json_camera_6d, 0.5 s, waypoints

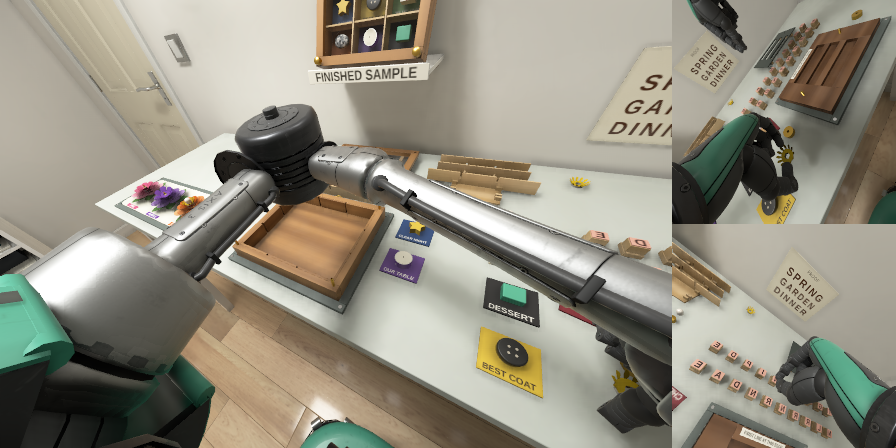R 491 -8 187, 15 72 68, 50 -65 57, 0, tips 14 42 123, 18 52 125, 6 44 68, -10 41 61, -21 40 55. L 282 157 215, 15 71 68, -86 44 -26, 15, tips 17 -25 107, 18 -65 108, 6 -44 70, -10 -40 62, -22 -39 56. Base. Head 31 30. Camera 1164, -15 -71 -69
{"right": {"position": [0.491, -0.008, 0.187], "rotation": [-0.850, -0.259, 0.458, 0.505, -0.649, 0.570], "gripper": 0.000, "thumb": [0.014, 0.042, 0.123], "index": [0.018, 0.052, 0.125], "middle": [0.006, 0.044, 0.068], "ring": [-0.010, 0.041, 0.061], "little": [-0.021, 0.040, 0.055]}, "left": {"position": [0.282, 0.157, 0.215], "rotation": [0.485, 0.549, -0.681, -0.861, 0.437, -0.261], "gripper": 0.015, "thumb": [0.017, -0.025, 0.107], "index": [0.018, -0.065, 0.108], "middle": [0.006, -0.044, 0.070], "ring": [-0.010, -0.040, 0.062], "little": [-0.022, -0.039, 0.056]}, "base": [0.000, 0.000, 0.000], "head": [0.544, 0.518]}

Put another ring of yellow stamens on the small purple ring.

{"right": {"position": [0.491, -0.009, 0.188], "rotation": [-0.850, -0.258, 0.459, 0.505, -0.649, 0.570], "gripper": 0.000, "thumb": [0.014, 0.044, 0.122], "index": [0.019, 0.048, 0.124], "middle": [0.006, 0.044, 0.068], "ring": [-0.010, 0.041, 0.061], "little": [-0.021, 0.040, 0.055]}, "left": {"position": [0.220, 0.070, 0.275], "rotation": [0.609, 0.478, -0.633, -0.779, 0.511, -0.363], "gripper": 0.012, "thumb": [0.017, -0.026, 0.106], "index": [0.018, -0.063, 0.107], "middle": [0.006, -0.044, 0.069], "ring": [-0.010, -0.041, 0.062], "little": [-0.021, -0.040, 0.055]}, "base": [0.000, 0.000, 0.000], "head": [0.544, 0.519]}
